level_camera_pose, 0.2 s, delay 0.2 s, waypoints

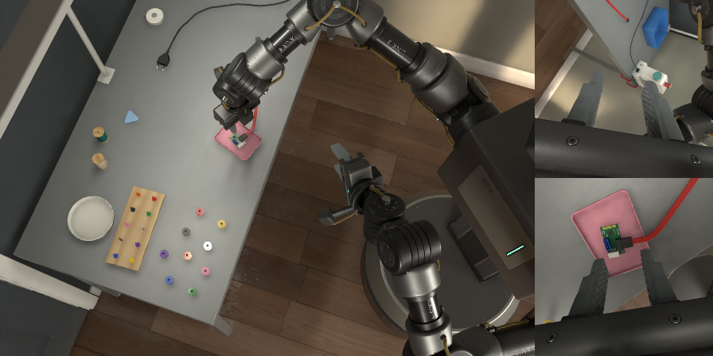R -104 1381 622, 0 100 -1, 75 1 66, 35. L 121 1123 425, -29 57 77, -19 -82 53, 40. Camera 1472, -2 95 32, 100 2 0
R474845405500600499575501566035 L530781356471557577481418553040

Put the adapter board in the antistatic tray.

R479836405500600499575500566035 L530781356470557577480418553040
